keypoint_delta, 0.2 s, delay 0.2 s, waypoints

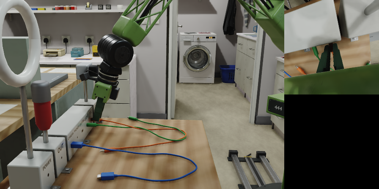R -154 337 914, -29 96 2, 10 1 100, 10. Camera 369, 0 26 97, 100 1 0

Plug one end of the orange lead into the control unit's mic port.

R500500499499500486502500516
